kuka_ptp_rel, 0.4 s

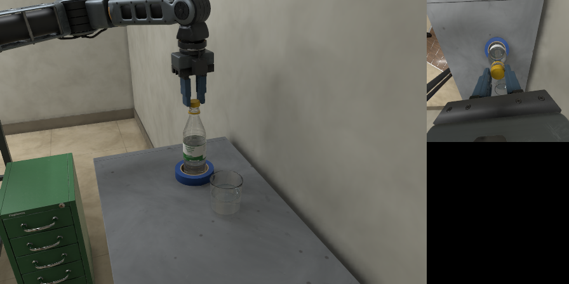R joints 6 93 84 92 88 96 -153, 690 -440 233, 2 -1 -100, 81 -59 2, 31. Torso joints 412. Camera -74 -826 560, 81 35 -47, 40 -92 1

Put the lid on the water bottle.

PTP_REL {A1 0.02, A2 -0.04, A3 0.16, A4 0.09, A5 -0.02, A6 -0.10, A7 -2.60}
GRIP(0.0)
